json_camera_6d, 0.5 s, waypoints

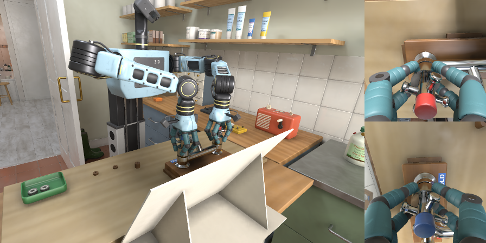R 4 97 717, -4 94 34, -59 -30 75, 21, tips 19 -18 129, 19 19 130, -19 18 130, -19 -18 130. L 145 69 825, -5 94 34, -81 17 -57, 20, tips 19 18 130, 19 -18 130, -19 -18 130, -19 19 130. Base. Camera 446, 5 -94 -34
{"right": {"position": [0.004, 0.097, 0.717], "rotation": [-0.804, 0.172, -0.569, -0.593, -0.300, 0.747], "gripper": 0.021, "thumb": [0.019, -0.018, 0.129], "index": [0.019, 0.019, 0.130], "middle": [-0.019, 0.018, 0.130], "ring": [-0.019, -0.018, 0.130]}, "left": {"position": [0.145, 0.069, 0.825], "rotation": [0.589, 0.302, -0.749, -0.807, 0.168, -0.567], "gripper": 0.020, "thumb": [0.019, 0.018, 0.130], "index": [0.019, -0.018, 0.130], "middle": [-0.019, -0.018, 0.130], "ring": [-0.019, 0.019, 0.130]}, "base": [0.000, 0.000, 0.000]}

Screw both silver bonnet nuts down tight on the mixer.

{"right": {"position": [0.004, 0.097, 0.716], "rotation": [-0.779, -0.243, 0.578, 0.626, -0.239, 0.742], "gripper": 0.006, "thumb": [0.019, -0.008, 0.126], "index": [0.019, 0.000, 0.122], "middle": [-0.019, 0.000, 0.123], "ring": [-0.019, 0.000, 0.122]}, "left": {"position": [0.145, 0.069, 0.824], "rotation": [-0.624, 0.237, -0.745, -0.780, -0.247, 0.575], "gripper": 0.005, "thumb": [0.019, 0.009, 0.126], "index": [0.019, -0.001, 0.123], "middle": [-0.019, -0.001, 0.123], "ring": [-0.019, 0.002, 0.123]}, "base": [0.000, 0.000, 0.000]}
